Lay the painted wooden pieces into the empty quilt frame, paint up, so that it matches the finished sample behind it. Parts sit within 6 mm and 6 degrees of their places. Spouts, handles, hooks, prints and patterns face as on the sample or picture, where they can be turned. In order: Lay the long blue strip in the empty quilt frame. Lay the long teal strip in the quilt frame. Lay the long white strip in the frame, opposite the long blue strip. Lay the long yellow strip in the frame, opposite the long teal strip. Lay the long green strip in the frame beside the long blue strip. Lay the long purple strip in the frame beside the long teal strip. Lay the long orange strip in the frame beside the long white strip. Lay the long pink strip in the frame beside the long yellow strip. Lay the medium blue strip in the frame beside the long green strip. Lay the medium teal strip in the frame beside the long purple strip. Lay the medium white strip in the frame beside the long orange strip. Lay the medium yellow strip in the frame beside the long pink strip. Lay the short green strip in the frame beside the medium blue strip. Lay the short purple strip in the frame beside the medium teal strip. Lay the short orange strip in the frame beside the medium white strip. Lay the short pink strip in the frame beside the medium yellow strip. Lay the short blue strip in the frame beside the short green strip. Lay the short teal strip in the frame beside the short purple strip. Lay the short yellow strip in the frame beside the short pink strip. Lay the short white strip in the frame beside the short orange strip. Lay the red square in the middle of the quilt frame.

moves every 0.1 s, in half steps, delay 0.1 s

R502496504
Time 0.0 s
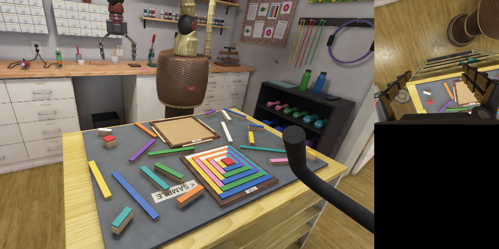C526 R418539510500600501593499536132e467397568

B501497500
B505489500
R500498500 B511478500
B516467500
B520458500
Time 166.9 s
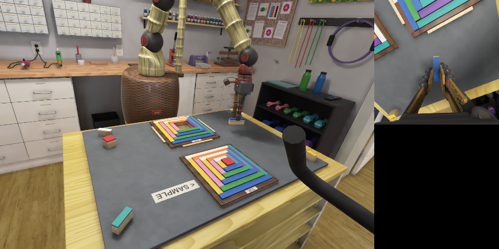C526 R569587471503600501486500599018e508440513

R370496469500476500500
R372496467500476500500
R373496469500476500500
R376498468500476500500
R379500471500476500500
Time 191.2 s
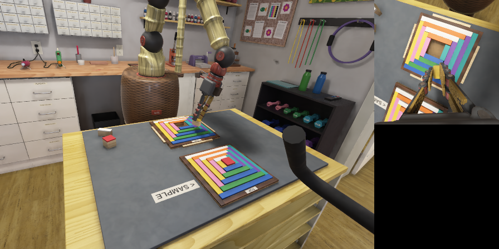C526 R518584455472596505561514578018e493438504

R426508521501546501500
R451506514501530501500
R472502509500518500500
R487498505
hold
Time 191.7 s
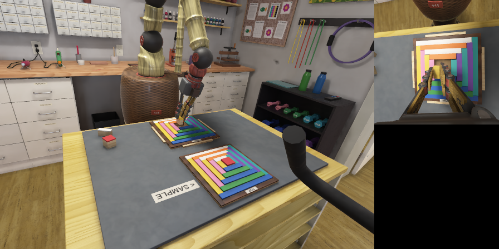C526 R502587460475596516585513551018e484437503

Re514496480
R497498500
Re511500483
hold
hold
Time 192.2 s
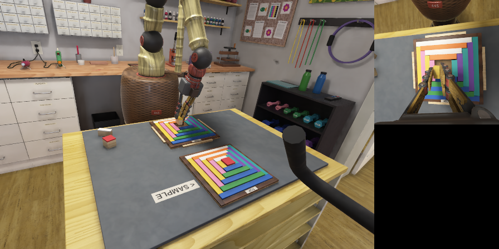C526 R501587459475596516585514550018e484436502

hold
hold
hold
R500498500
hold
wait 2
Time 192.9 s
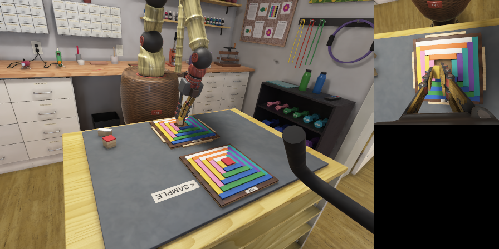C526 R502587459475596516585514550018e485436501

R496504502
R496512499499500501500
R497512497
R501504496
R501506499
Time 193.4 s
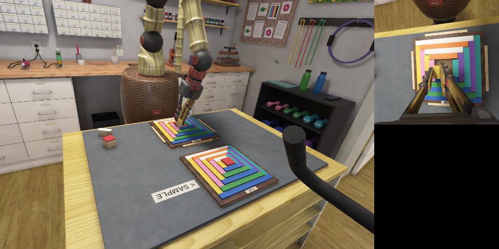C526 R502589459474595516585515550018e486437500

R499512501
R497520503
R496524502
R494520500
R493512499
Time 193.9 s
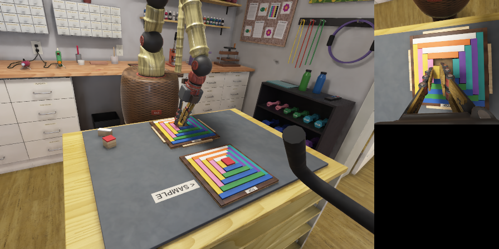C526 R502594459474595516585515550018e487440498

R494504500
R496502502
hold
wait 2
R497496500500500500540
R497496500500500500540
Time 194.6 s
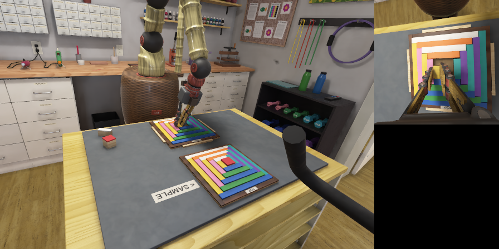C526 R501596459475596516585514550018e487441496

R497496500500500500540
R497496503500500500540
R497496503500500500540
R499498501500500500540
R497498500500500500536
hold
